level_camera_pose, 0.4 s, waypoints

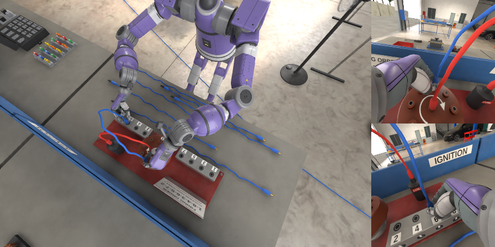R -316 784 348, 30 72 -63, -92 5 -39, 3, tips 17 34 124, 16 58 125, 7 45 63, -10 43 55. L -177 724 137, -65 76 10, 20 3 98, 2, tips 16 -36 124, 16 -60 126, 7 -45 63, -10 -43 56. Base. Camera 871, -1 92 39, 100 1 0
R421696337530572437408505461003t500500500i500500500m500500500r500500500 L456681284435576510520503598002t500500500i500500500m500500500r500500500 B500500500

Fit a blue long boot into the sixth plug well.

R421701337533571438408508461000t504536482i508464480r500499501 L456686284436576511520503598000t503464482i506537479r500501500
